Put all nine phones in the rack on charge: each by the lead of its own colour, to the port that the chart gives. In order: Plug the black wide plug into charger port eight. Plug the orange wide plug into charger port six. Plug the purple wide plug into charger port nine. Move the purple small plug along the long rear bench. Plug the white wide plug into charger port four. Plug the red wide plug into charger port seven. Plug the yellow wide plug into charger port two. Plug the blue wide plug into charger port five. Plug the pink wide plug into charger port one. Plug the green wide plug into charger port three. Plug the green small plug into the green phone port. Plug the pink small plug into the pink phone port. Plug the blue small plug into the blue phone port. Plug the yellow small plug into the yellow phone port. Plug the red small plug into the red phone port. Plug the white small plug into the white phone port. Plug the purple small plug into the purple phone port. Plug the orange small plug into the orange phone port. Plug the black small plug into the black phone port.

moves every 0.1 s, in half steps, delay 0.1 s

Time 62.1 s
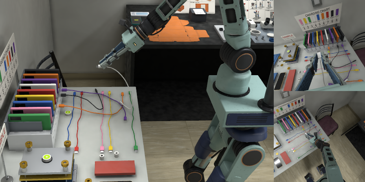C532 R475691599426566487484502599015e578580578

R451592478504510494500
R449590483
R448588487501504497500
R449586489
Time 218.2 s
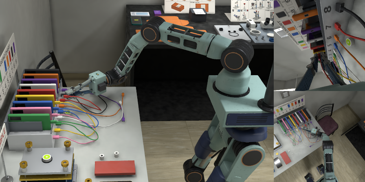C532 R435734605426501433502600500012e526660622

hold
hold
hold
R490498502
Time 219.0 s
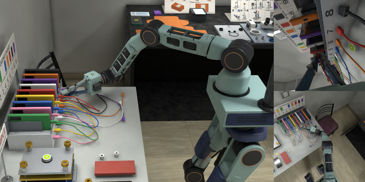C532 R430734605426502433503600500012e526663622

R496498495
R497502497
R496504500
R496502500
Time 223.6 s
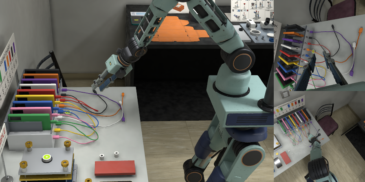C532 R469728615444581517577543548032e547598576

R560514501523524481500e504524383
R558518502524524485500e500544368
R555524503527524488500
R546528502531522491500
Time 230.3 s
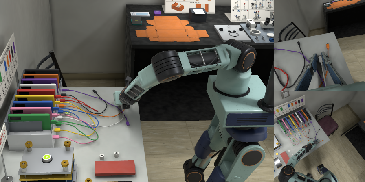C532 R491759634483561577598500522020e534652528

hold
hold
hold
R500504489
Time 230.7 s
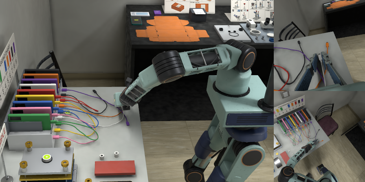C532 R491759632483561577598500522019e535652527

R500504487498496501490
R500504487497496499481
hold
hold
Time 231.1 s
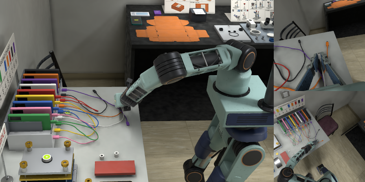C532 R492759631482561577597500523013e536652525

hold
hold
R499476498494496502500
R497448497489492504500
R495438498483490506500
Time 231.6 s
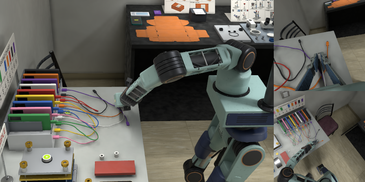C532 R491757631480563576597501524012e537650525

R491446499477488508500
R486456497474484510500
R481458494472482510500
R474462493471480509500
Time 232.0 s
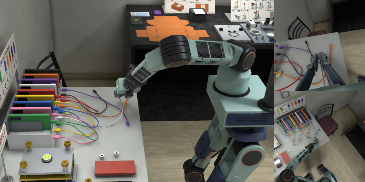C532 R489746630470572562594511533012e540636528

R467464491469480507500
R462466489470480507500
R457466486471478509500
R451468484473476514500
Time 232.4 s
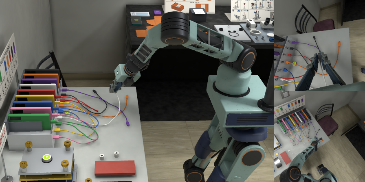C532 R483738628458582539587525542012e539621541

R451470482477476517500
R451478482478478521500
R453484483479478523500
R458490486480480527500e470522541
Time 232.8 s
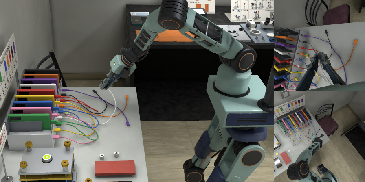C532 R472731624443581516575543550012e537615554

R462494489481482528500e468530542
R464498490480482527500e466534551
R469500490480482527500
R471502491478484527500
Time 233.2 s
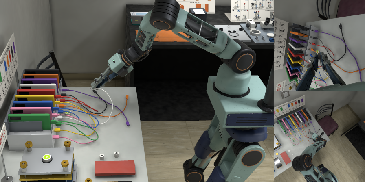C532 R462730621426567493555566552012e529622567

R474504493476484526500
R475504495475484524500
R475506495474484522500
R475506495473482520500
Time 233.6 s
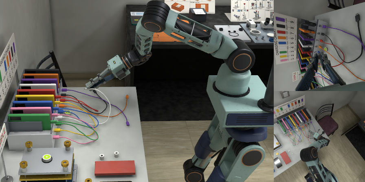C532 R457730619418552476538581545012e524629578

R477506496473482519500e483562568
R478506498473482519500
R477506496472482517500
R476506498471482515500
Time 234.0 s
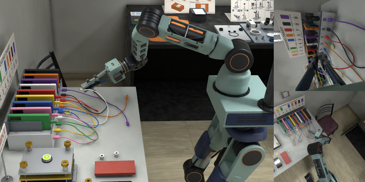C532 R452732618416533456520593531012e520641594

R476508498471482515500
R473508497473482512500
R470506498474486510500e506572545
R466504495479488508500
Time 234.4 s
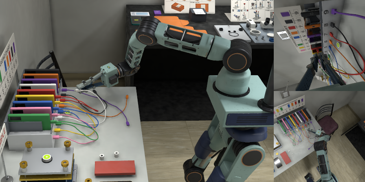C532 R446733618422512439506599512012e521656608

R462506495487492505500
R458506496492496503500
R458504496496498501500
R463504497
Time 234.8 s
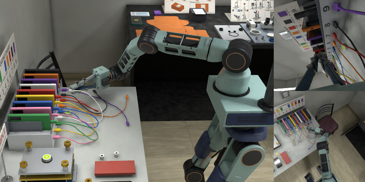C532 R438734617426501432501600500012e522668614

R467504497
R480502499
hold
hold
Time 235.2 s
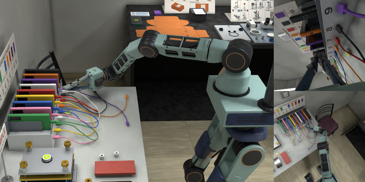C532 R431734616427500432501600500012e523672615

hold
R487500500497506499500e496500489
R479498501496510500500
R482498496497508499500
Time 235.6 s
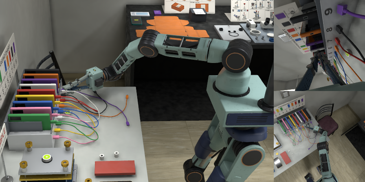C532 R431734616425501434501600499012e523672614

R490498495
R493498494
R494498496
R497500497
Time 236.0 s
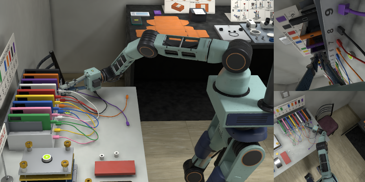C532 R428734616423500436502600498012e522671613

R497504499
R496502500
R491502499
R487500499
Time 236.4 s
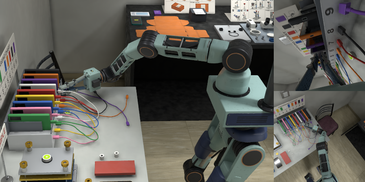C532 R427734615423500436502600498012e522672613

R480500499
R480500499
R480500499
hold
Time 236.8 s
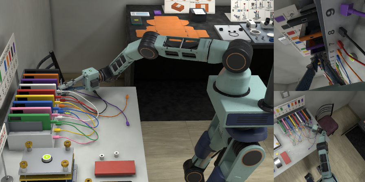C532 R426734615424500435502600498012e523674614

hold
R490500497
R497500497
R499500496
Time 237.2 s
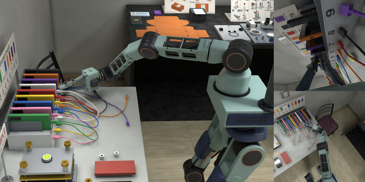C532 R426734616424500435502600498012e523674614

hold
hold
R497500499500500500512
hold
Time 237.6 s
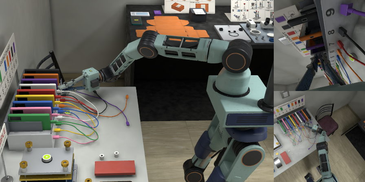C532 R426734615423500436502600498012e522672614

hold
hold
R505500502500500500508
R532500518503498501500
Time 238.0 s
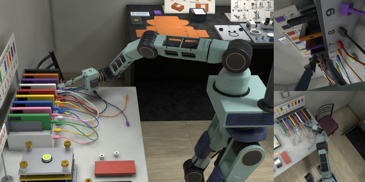C532 R426734615423500436502600498026e522672614

R559498533506496500500e503478509
R562496535515492499500e501476504
R552494525521488499500
R542496516525486497500
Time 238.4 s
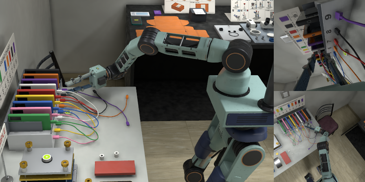C532 R435734621425504435502600504032e523668615

R536494512529482498500
R532492505530480500500
R531494503530480500500
R531494503530480502500
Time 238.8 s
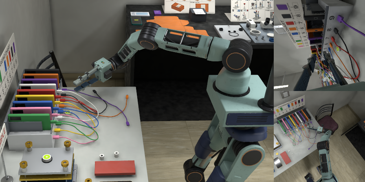C532 R444732623434521428501596527032e522661613

R530494502531478503500e500470496
R530492500529476504500e502470493
R530492500529476502500e501470497
R529494498527476505500e503468497
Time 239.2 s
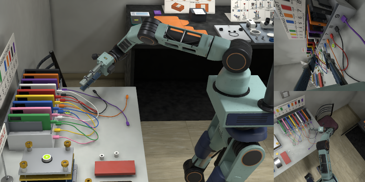C532 R450731624444535425494589545032e522656612

R531494497526476507500
R533494496524474508500
R530492495524474506500e500476489
R530496495522472507500e506470493
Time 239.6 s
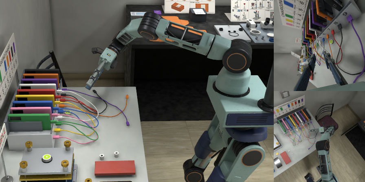C532 R457730623456547424480577560032e522650610

R530496495521472509500
R531496497521472511500
R532496495519470512500
R532498495518470513500
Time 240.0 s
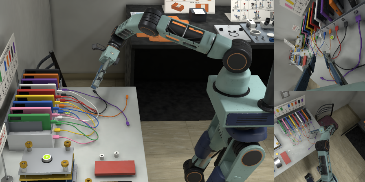C532 R464729622467557425462565566032e523645608

R532500495516470513500e504480499
R532500495512470515500
R533502496512468515500
R532506495509468514500
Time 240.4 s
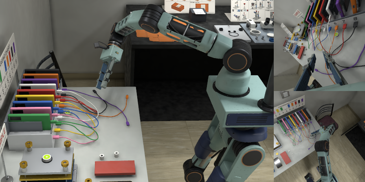C532 R471729621478563426441552562032e523641606

R532506495507468514500
R532508495506468517500
R532510495504468518500
R531512493504468516500e506490511
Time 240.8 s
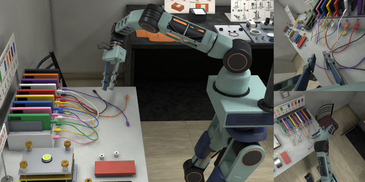C532 R478730620488566426422540548032e523640605

R530514495502468516500
R528514496500468517500
R528518494497468516500
R528518494495468517500
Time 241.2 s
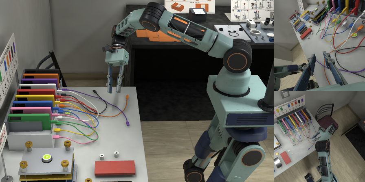C532 R485733619497566425408528528032e524640607

R528520496495468517500
R526522495494470517500
R523524494494470517500
R519528493494470517500
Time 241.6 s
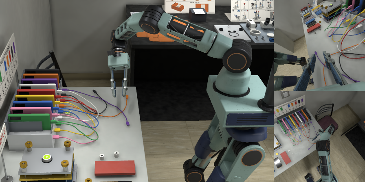C532 R491737618507564423401516504032e523643609

R516530492491472516500e494536502
R512536491492474514500e493542505
R509536490493478511500
R506524493496488508500
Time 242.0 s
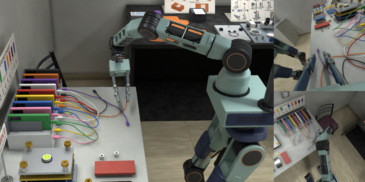C532 R494744616516560422402503483032e522651610

R502508499499496503500
hold
hold
R508506469502502499489
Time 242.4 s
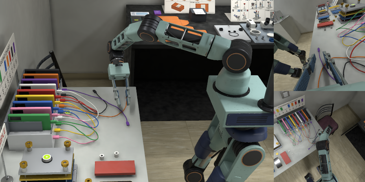C532 R495747615519560422403500477032e522654611

R516512439503502501500
R517518432503502501500
R516524445
R511528462502500499500e491504469
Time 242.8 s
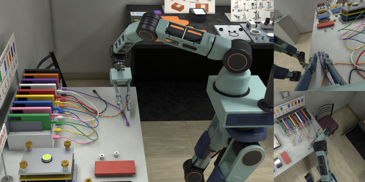C532 R498749605517561422402500478021e521649604

R507530472
R506532481
R503530490
R500522496
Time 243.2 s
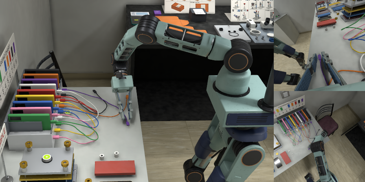C532 R500757598517561423402500478021e519651599

R501518497
R500510500
hold
hold
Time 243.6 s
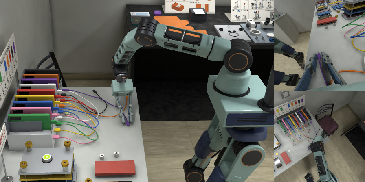C532 R500759598518561423402500478021e519653600

R500504500501500502490
R500504500501500502490
R498504501502502499479
hold
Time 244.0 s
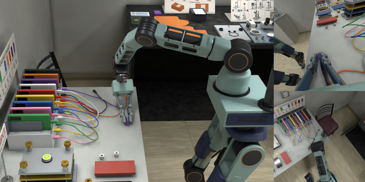C532 R500759598517561423402501478013e519653600

R498502501501500502500
hold
hold
hold
R496474501503506497500
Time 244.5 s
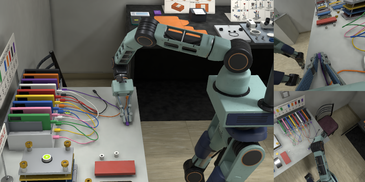C532 R500759598517561423402500478012e519653600

R494448502504512494500
R493440505505518492500e506450483
R489450506506522487500
R484458508505526483500
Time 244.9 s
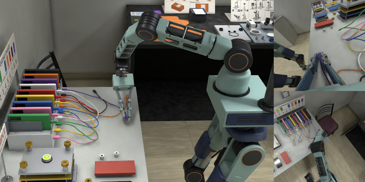C532 R499751599513563423401504487012e520645598

R481464511506530481500
R480470514506532481500
R476474515504532482500
R472476517502532482500
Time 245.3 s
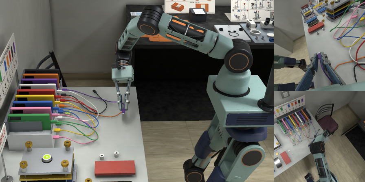C532 R494742601503565424403519512012e522637596

R472480517502532482500
R472480517500532483500
R473480519499532481500
R469482520497534482500e501498504
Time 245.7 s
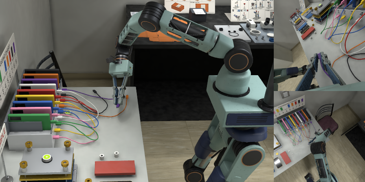C532 R489738604496566425410530532012e523635597

R468484518496534482500
R470486516494532483500
R469486520492532484500
R469486520490532485500
